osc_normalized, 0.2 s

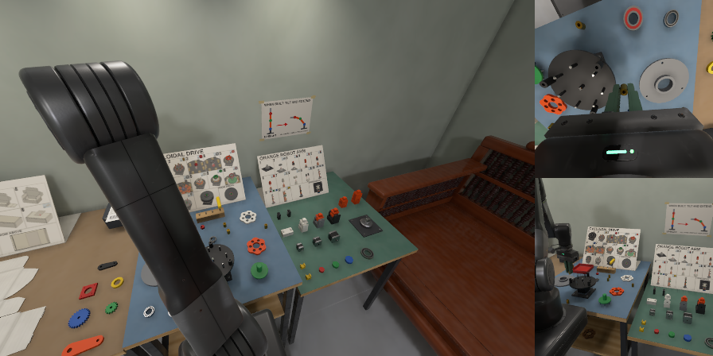R 393 97 116, 0 1 -100, 21 98 1, 13. Base. Camera -86 -29 740, 77 -27 -58, -33 -94 0

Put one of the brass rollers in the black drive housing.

[0.073, -0.228, 0.100, 0.000, 0.009, -0.101, 1.00, 0.000, 0.000, 0.000]
